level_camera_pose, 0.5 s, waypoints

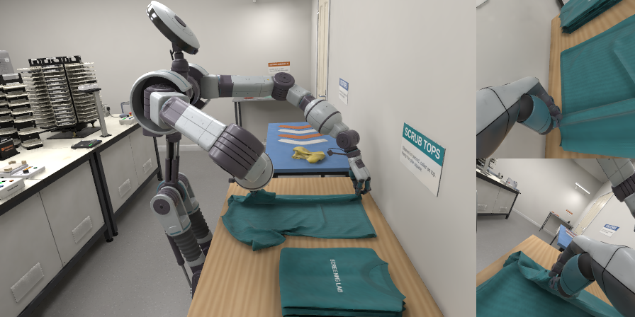R 31 662 1331, 3 94 34, 11 -34 93, 0, tips 21 45 153, 30 62 154, 8 60 154. L 523 695 1334, 11 97 21, -32 -17 93, 0, tips 21 -51 153, 31 -61 154, 7 -63 154. Base. Camera 763, -2 35 94, 100 7 0
R508666583503594534511466593000t500500500i500500500m500500500 L631674583511597521468483593000t500500500i500500500m500500500 B500500500

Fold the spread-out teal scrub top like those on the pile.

R507678575503591541511459590001t504535485i498477489m499489494 L630680579508596528467476591000t505466483i497523488m500511494
